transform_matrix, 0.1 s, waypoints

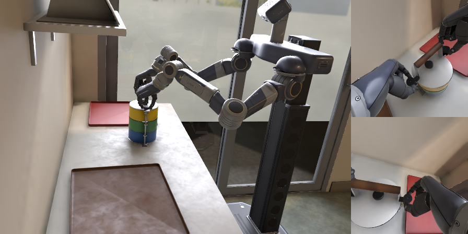R 614 -167 197, 9 24 -97, 94 -35 0, 11, tips 13 28 123, 16 65 125, 7 44 65, -10 41 57, -21 40 52. L 621 0 197, -10 -23 -97, -94 35 1, 11, tips 16 -29 124, 15 -65 125, 6 -44 66, -10 -40 58, -21 -40 53. Base. Camera 888 1340 706, -27 -89 -37, -96 26 9
right matrix: 0.338 0.937 0.086 0.614 0.905 -0.349 0.244 -0.167 0.259 -0.005 -0.966 0.197; gripper: 0.011; thumb: 0.013 0.028 0.123; index: 0.016 0.065 0.125; middle: 0.007 0.044 0.065; ring: -0.010 0.041 0.057; little: -0.021 0.040 0.052
left matrix: -0.337 -0.936 -0.099 0.621 -0.907 0.351 -0.234 0.000 0.254 0.011 -0.967 0.197; gripper: 0.011; thumb: 0.016 -0.029 0.124; index: 0.015 -0.065 0.125; middle: 0.006 -0.044 0.066; ring: -0.010 -0.040 0.058; little: -0.021 -0.040 0.053
base: 0.000 0.000 0.000

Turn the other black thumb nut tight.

right matrix: 0.607 0.778 0.161 0.614 0.753 -0.628 0.196 -0.166 0.254 0.002 -0.967 0.197; gripper: 0.000; thumb: 0.016 0.034 0.122; index: 0.016 0.059 0.124; middle: 0.007 0.044 0.064
left matrix: -0.608 -0.777 -0.167 0.623 -0.751 0.630 -0.198 -0.001 0.259 0.005 -0.966 0.197; gripper: 0.000; thumb: 0.016 -0.035 0.122; index: 0.016 -0.058 0.123; middle: 0.006 -0.044 0.065; ring: -0.010 -0.040 0.059; little: -0.021 -0.041 0.052
base: 0.001 0.000 0.000
